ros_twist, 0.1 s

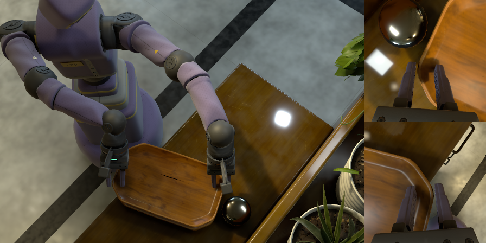R 506 116 84, 63 -10 -77, -7 -99 7, 25. L 530 394 84, 44 3 -90, -10 -99 -8, 25. Camera 795 289 1161, -38 1 -92, 7 100 -2

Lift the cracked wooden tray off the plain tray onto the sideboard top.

right_twist: {linear: {x: -0.028, y: 0.015, z: 0.000}, angular: {x: 0.09, y: 0.02, z: 0.02}}
right_gripper: {position: 0.022}
left_twist: {linear: {x: -0.030, y: 0.021, z: -0.003}, angular: {x: 0.00, y: 0.00, z: 0.00}}
left_gripper: {position: 0.022}
